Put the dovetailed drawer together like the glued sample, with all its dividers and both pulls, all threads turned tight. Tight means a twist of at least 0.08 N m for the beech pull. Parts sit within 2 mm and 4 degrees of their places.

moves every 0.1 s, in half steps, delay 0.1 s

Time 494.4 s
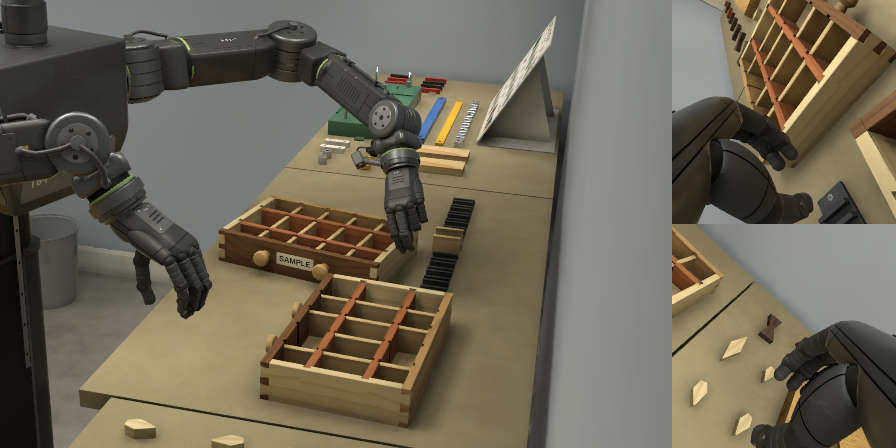C522 R458628501500600500597500476038t513514604i518565606m503565605r490565603l477567591e361592490 L537658622532594492520501598027t513481604i519440606m505440605r492466555l482467550e481599701

L569510622502504498500
L567512620500504498500e502508500
L565514616500504496500
L555522601
L544526581502502498500
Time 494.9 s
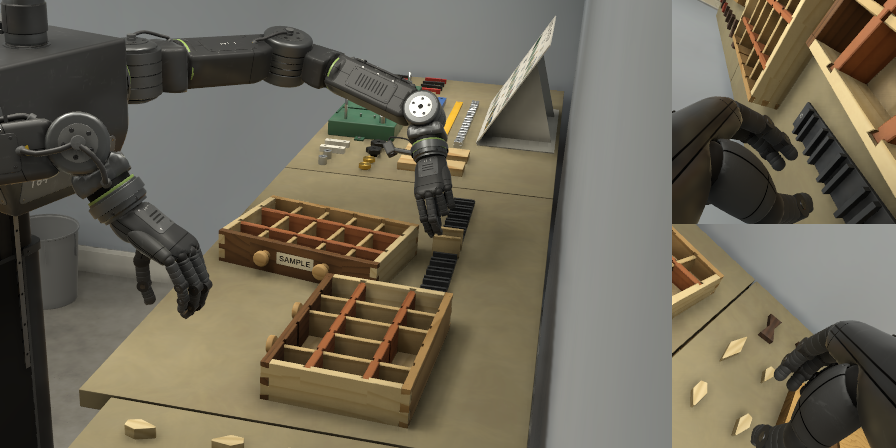C522 R458628501500600500597500476038t513514604i518565606m503565605r490565603l477567591e361592490 L551661646532594491523501597027t513481604i519440606m505440605r492466555l482467550e480602703

L529528553
L517526530
L504518514
L500508506502500498500
hold
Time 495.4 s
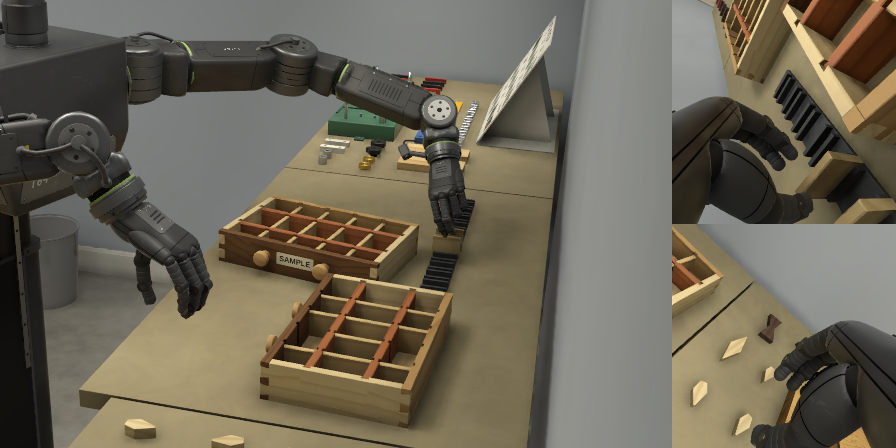C522 R458628501500600500597500476038t513514604i518565606m503565605r490565603l477567591e361592490 L557666658533594491524501597027t513481604i519440606m505440605r492466555l482467550e482605700

L498498500
hold
hold
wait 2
L496498496
hold
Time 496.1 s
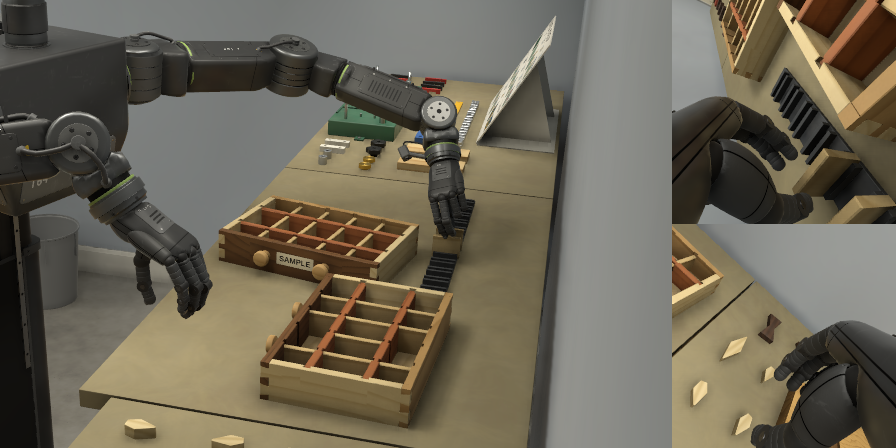C522 R458628501500600500597500476038t513514604i518565606m503565605r490565603l477567591e361592490 L558666658533594492524500597027t513481604i519440606m505440605r492466555l482467550e482605700

hold
hold
hold
L496520502t500495500i501506500m500505500
L496540502
L496540502i500507500m500505500
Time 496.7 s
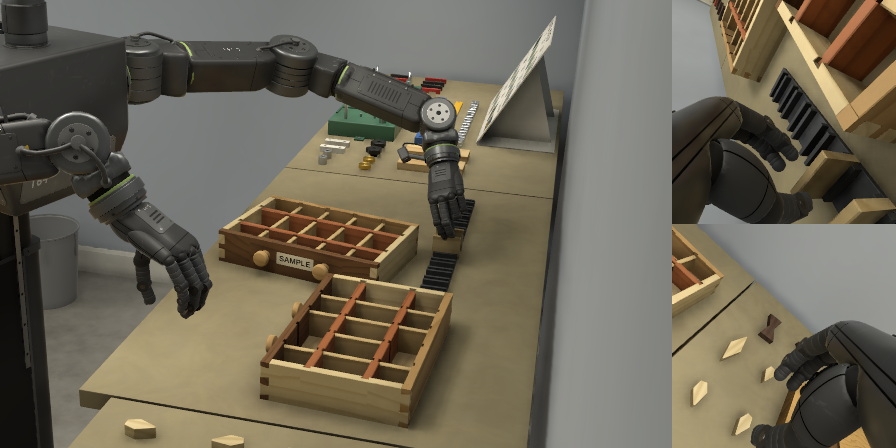C522 R458628501500600500597500476038t513514604i518565606m503565605r490565603l477567591e361592490 L557668658534594492524500597023t513478604i520443606m505443605r492466555l482467550e482606700

Lt500496500i500507500m500505500
Lt500496500i500507499m500505500
Lt500496500i500507499m500505500
Lt500496500i500506500m500505500
Lt500496500i500505500m500505500
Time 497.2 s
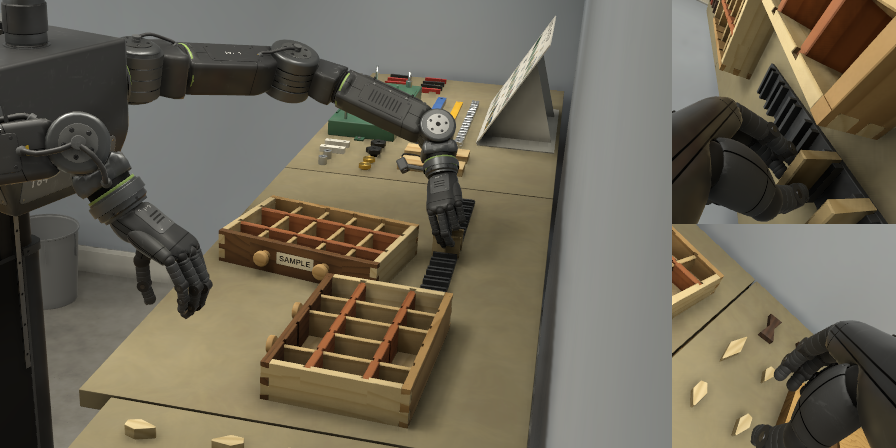C522 R458628501500600500597500476038t513514604i518565606m503565605r490565603l477567591e361592490 L557672658533594492524500597008t513473604i520453605m505450605r492466555l482467550e482608699

Lt500501500i499500500m500505500
L498494500i499499499m500505500
L498482500t500495499i499504499m500501499
L498464498t501487497i499508498m500502498r500500499l501500499
L496444490t501482494i498510497m500504497r500500497l501500498
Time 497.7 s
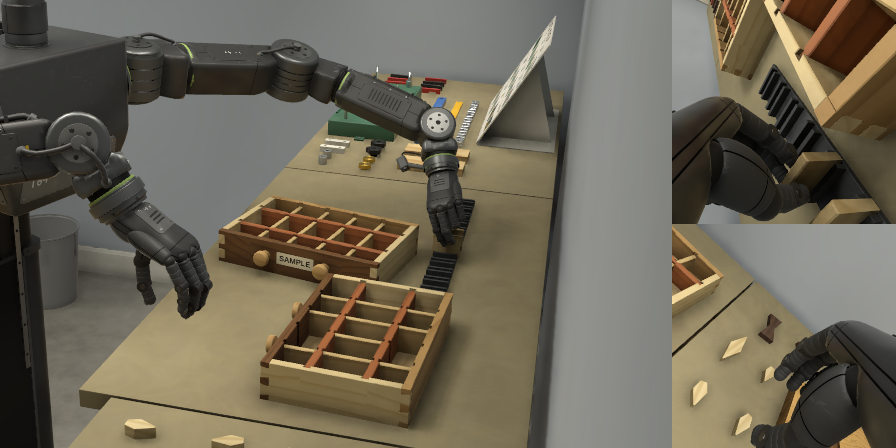C522 R458628501500600500597500476038t513514604i518565606m503565605r490565603l477567591e361592490 L557671658533594492524500597005t513473605i520454606m505455606r492466555l482467550e482607699

L491432478t501483494m500506496
L485434452500500502500t502484494i497510496m499508496l500500498e498470504
L478444427r500500498l500500498e504472496
L471462401r500500498e512476486
L467476381498502502500r500500498l500500498
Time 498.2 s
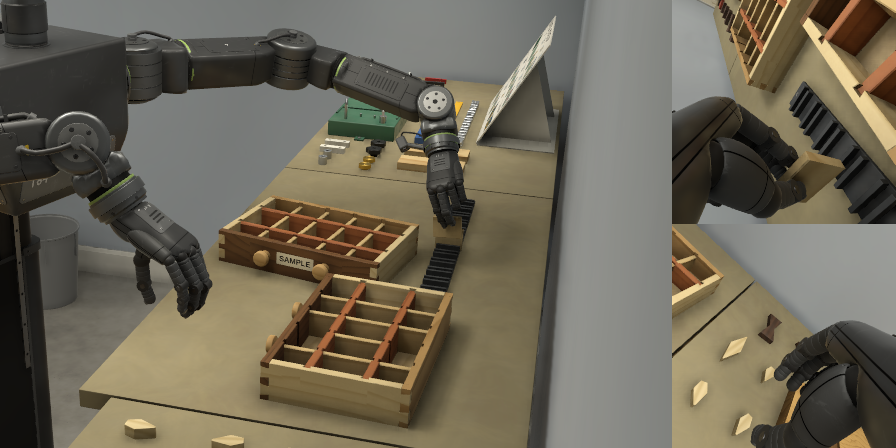C522 R458628501500600500597500476038t513514604i518565606m503565605r490565603l477567591e361592490 L555659649533594492524500597003t512470604i520455606m505454605r492467552l482467547e481603701

L464484369498502504500
L462488365r500500498l500499498
L462490365
L462490365498500502500e528488439
L462490365498500502500t503484495r500499499l500499499e530484431
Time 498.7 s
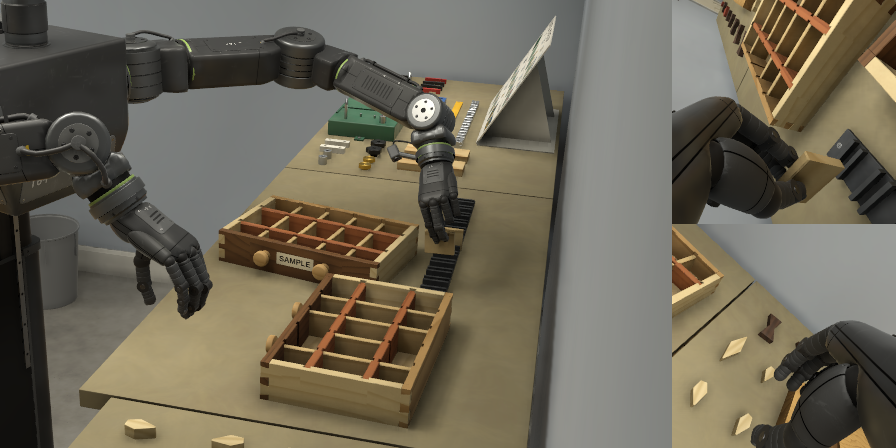C522 R458628501500600500597500476038t513514604i518565606m503565605r490565603l477567591e361592490 L549657623531595492524500597003t512470604i520455606m504454605r492467549l482466544e486600694

L462488365e530484425
L460490365498502502500e528488419
L460488365498502502500m500507497r499499499l500500499e526484411
L462490367498502504500
L462490367
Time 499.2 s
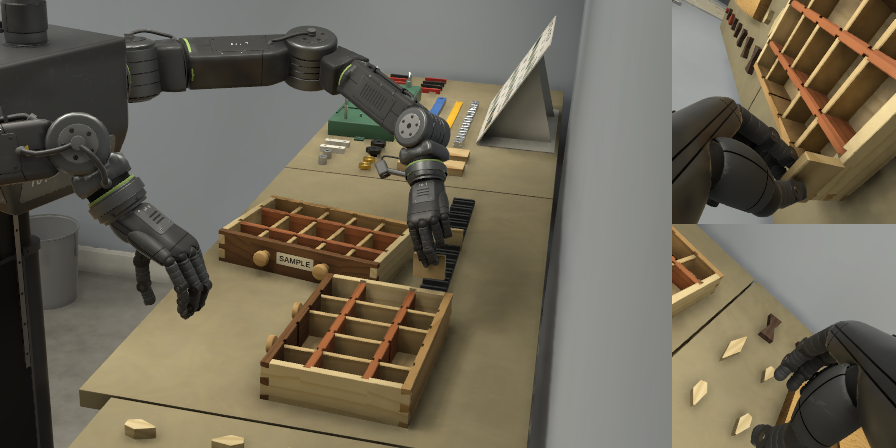C522 R458628501500600500597500476038t513514604i518565606m503565605r490565603l477567591e361592490 L542655595529595491525501597003t512470605i520455606m505454605r492465548l482465543e492597679

L462490367
L462490367500500502500r500499499e507492390
L462492369500500502500e503496382
L465496373e495500384
L469504391498500502500e491512398
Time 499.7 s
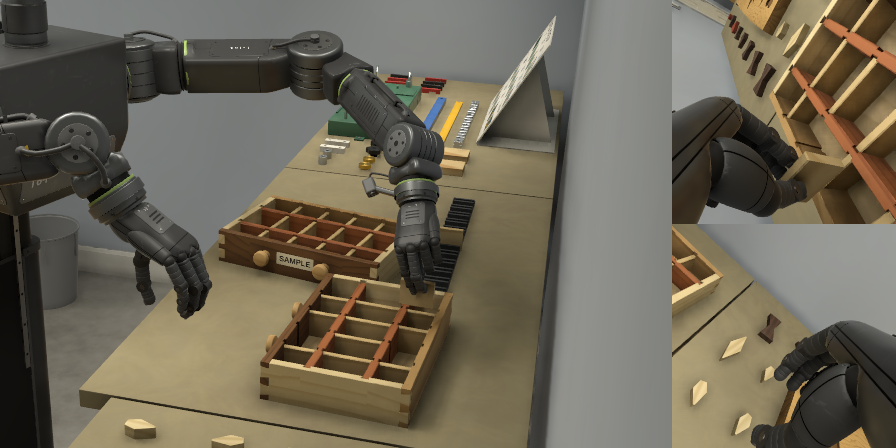C522 R458628501500600500597500476038t513514604i518565606m503565605r490565603l477567591e361592490 L535653567527596491525502597003t512470605i520455606m505454605r491464547l482465543e494595658

L474514415e490516416
L482520444
L489522470
hold
hold
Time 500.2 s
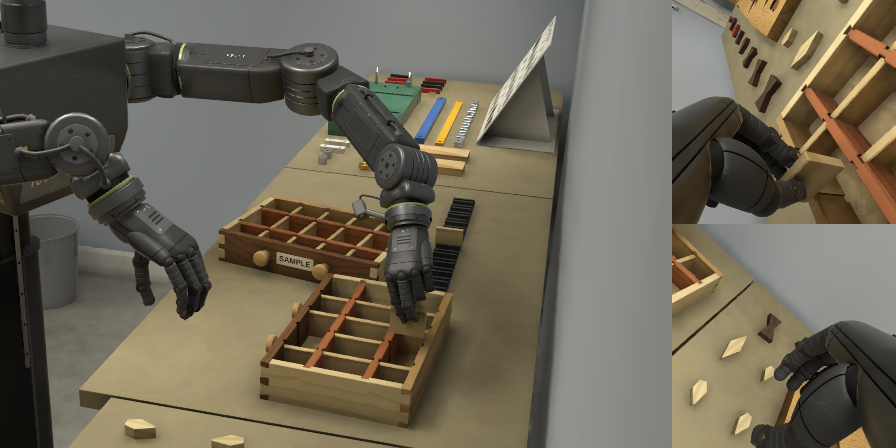C522 R458628501500600500597500476038t513514604i518565606m503565605r490565603l477567591e361592490 L531657552526596491525503597003t512470605i520455606m505454605r491464547l482465543e493597642

hold
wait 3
L498500506
Lt504484494i498511495
L500500506
hold
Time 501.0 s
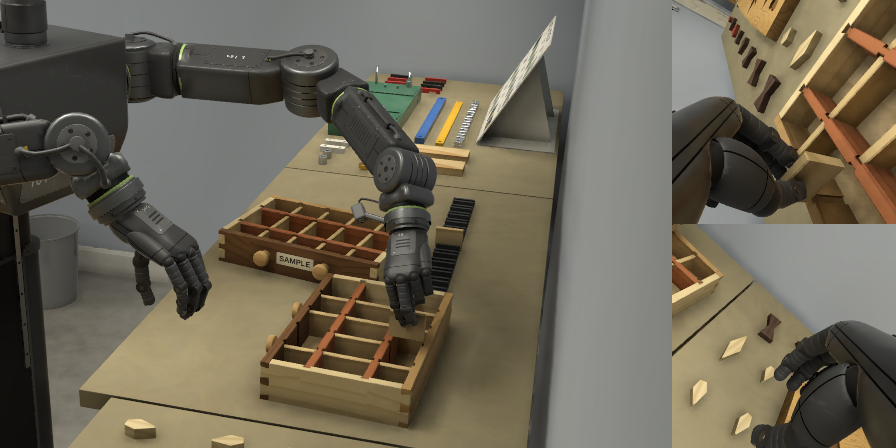C522 R458628501500600500597500476038t513514604i518565606m503565605r490565603l477567591e361592490 L531657552526596490525503597003t512471605i520455606m505454605r491464547l482465543e493598642

hold
hold
L498498500502496502500
L498500498504492502500
L498504498504492504500
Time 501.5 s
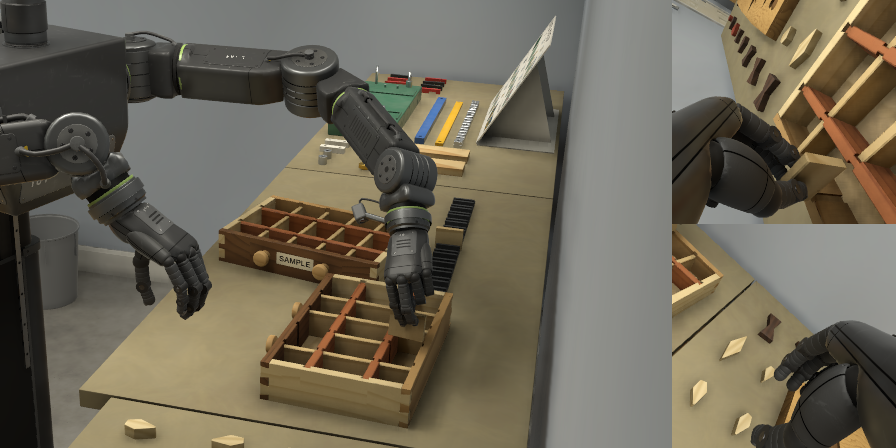C522 R458628501500600500597500476038t513514604i518565606m503565605r490565603l477567591e361592490 L531658552525596491524502597003t513471605i521456605m505454605r491464547l482465543e493598642

L500506500504494504500
L500508502502498506500
L500510502
L500508502500500502500
L500504502500500496500
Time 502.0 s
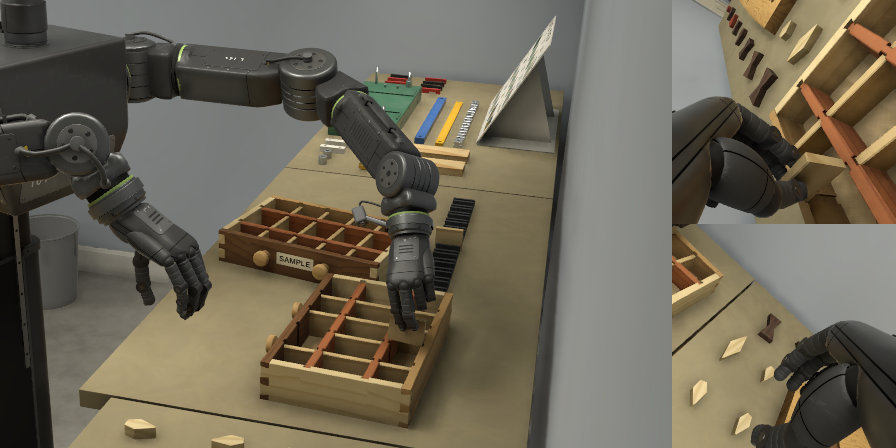C522 R458628501500600500597500476038t513514604i518565606m503565605r490565603l477567591e361592490 L531659552522597494522501598003t513471605i521456605m505454605r491464547l482465543e492599640

L500502502498500490500
L496502504496500486500
L496504504494500484500
L492506504496500486500
L494506504498500492500
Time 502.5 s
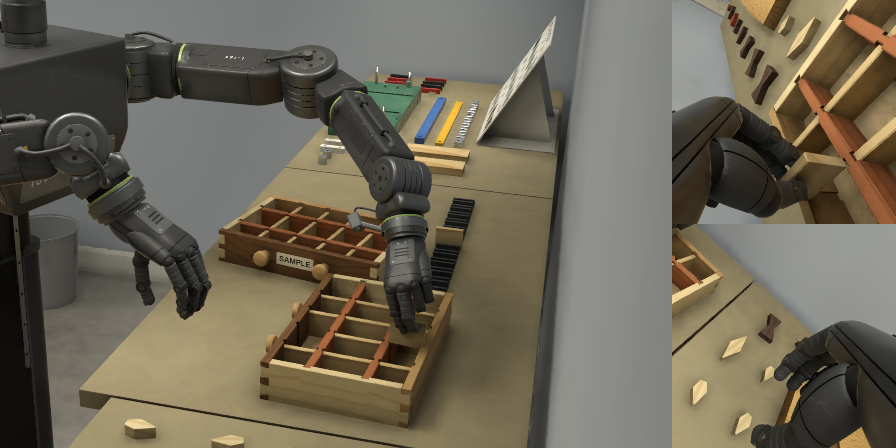C522 R458628501501600500597500476038t513514604i518565606m503565605r490565603l477567591e361592490 L531660552530595492522501598003t513471605i521456605m505454605r491464547l482465543e493598641

L496506504500500500500
L498502504500500504500
hold
Lt505484494i496511495
hold
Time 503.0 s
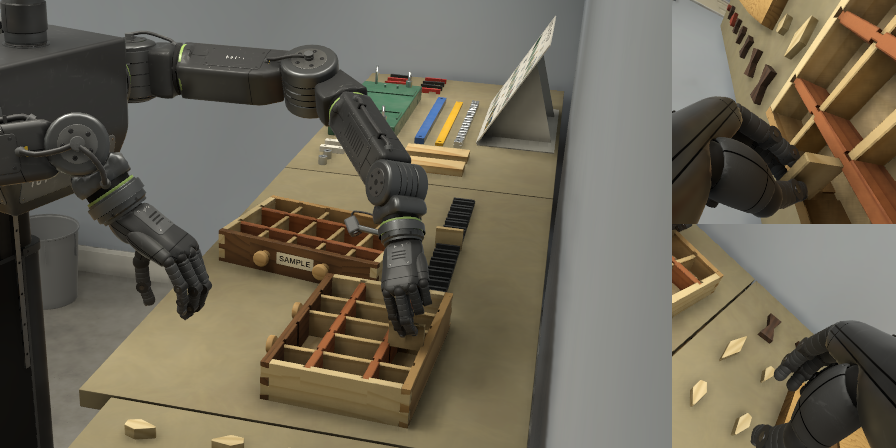C522 R458628501500600500597500476038t513514604i518565606m503565605r490565603l477567591e361592490 L531661552530595492522501598003t513471605i521456605m505454605r491464547l482465543e493598642

hold
L500506502
L500516502
L500530500502500500500
L498540500
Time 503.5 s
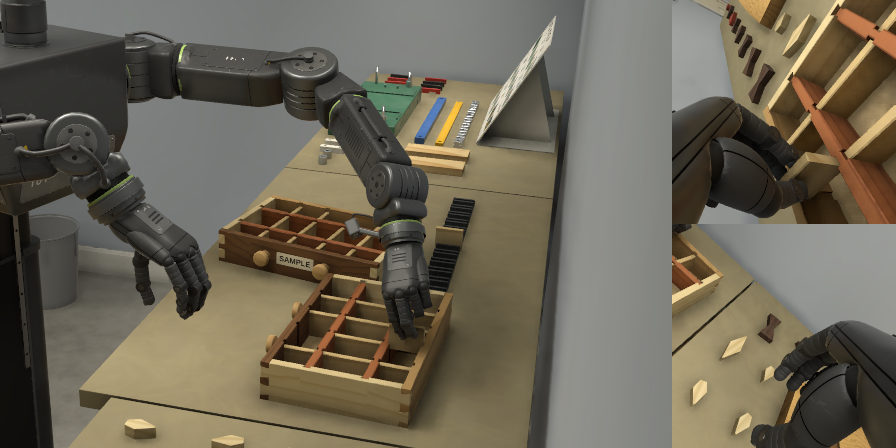C522 R458628501501600500597500476038t513514604i518565606m503565605r490565603l477567591e361592490 L531663552530595492522501598003t513471605i521456605m505454605r491464547l482465543e493599642

L498542502
L498540502
L498530502
L498520502
hold
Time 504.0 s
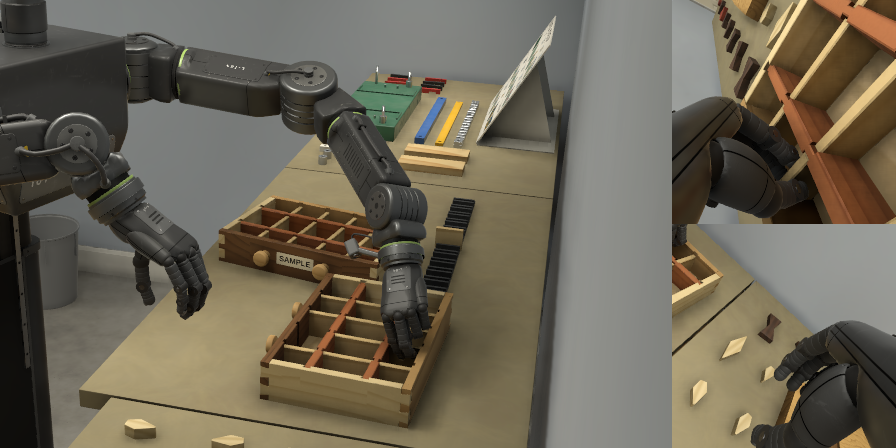C522 R458628501500600500597500476038t513514604i518565606m503565605r490565603l477567591e361592490 L531671552530595493522501598003t513471605i521456605m505455605r491464547l482465543e492604640

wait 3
Lt502492498i498506498m500503499
L500504502t500499500i500499500m500500501
Lt500501500m500499500
L498502502t500501500i500498500m500498500
L498498504t500502500i500498500m500498500
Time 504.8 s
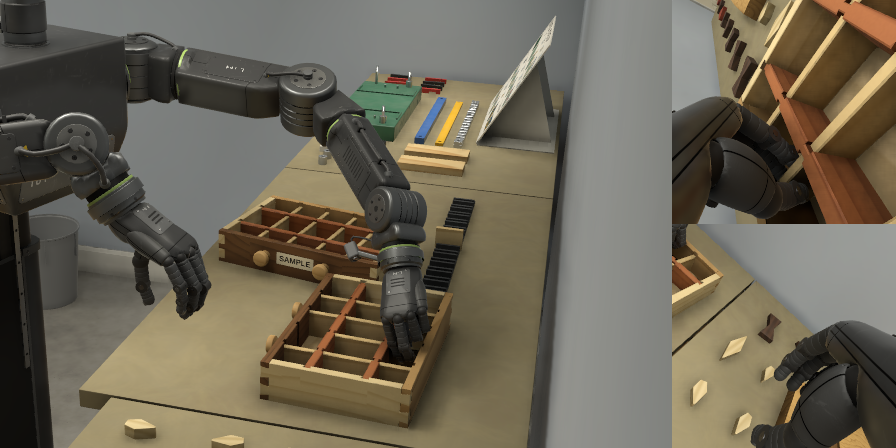C522 R457628501501600500597500476038t513514604i518565606m503565605r490565603l477567591e361592490 L531672552530595493522501598006t513473605i521455606m505454606r491464547l482465543e492605639

L498492504t500502500i500497500m500497500
L498478504t500507500i500489500m500491500r500500502l500500502e502486496
L498460504t500508500i500487500m500489500r500501503l500501502e502472500
L498432504t500505500m500491500r500502506l501502505
L500410510l500501503
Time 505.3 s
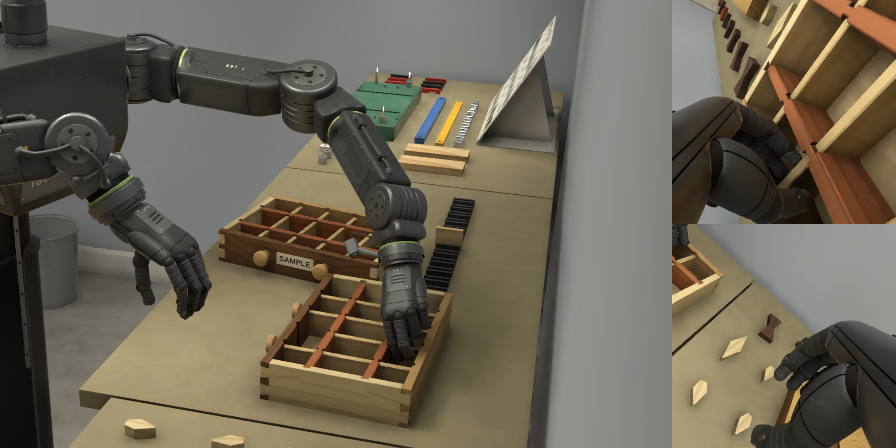C522 R458628501500600500597500476038t513514604i518565606m503565605r490565603l477567591e361592490 L531669552530595493522501598021t513479605i521446605m505445606r492465549l482465544e492603640

L503408526r500500503
L509420550i499500500r500500502l500500501
L518448582500502500500r500500502l500500501e508470574
L527472607e508484590
L531494627l501500501e505498604
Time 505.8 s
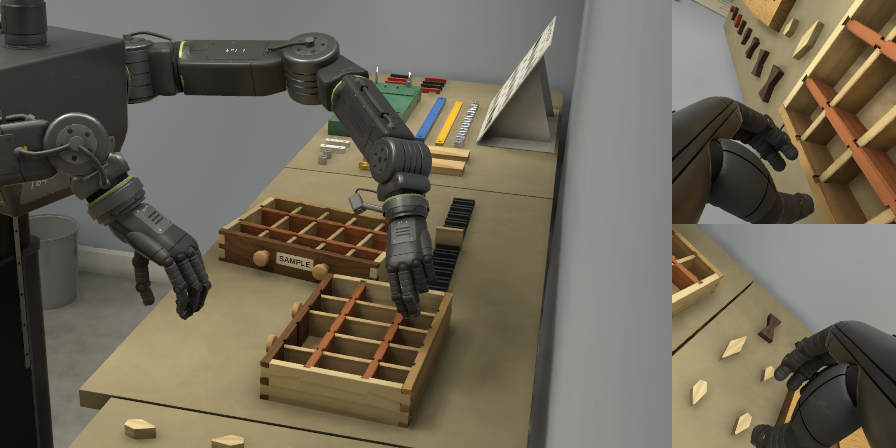C522 R457628501501600500597500476038t513514604i518565606m503565605r490565603l477567591e361592490 L533654558530595493522501598028t513481605i520441605m505441606r492466554l482467548e494593648

L534504637r500500501l501500501e499508610
L534510641500500500500l501500502e495518608
L534512643e489518604
L534512643502500498500
L534512643
